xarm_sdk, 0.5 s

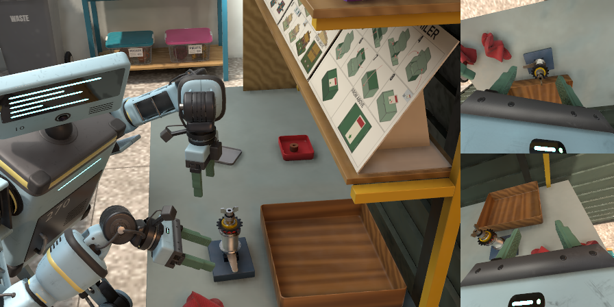R 635 -119 229, 70 51 -50, 59 -81 -1, 70. L 525 60 274, 1 0 -100, -20 98 0, 80. Base. Camera 1126 -899 1062, -41 74 -53, 88 47 -1
right.set_servo_cartesian([634.6, -119.0, 228.7, -179.0, -60.1, 35.0])
right.set_gripper_position(542)
left.set_servo_cartesian([525.3, 59.9, 274.3, -180.0, 0.6, -168.3])
left.set_gripper_position(616)
base.move(0.0, 0.0, 0.0)

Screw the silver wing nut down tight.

finish()
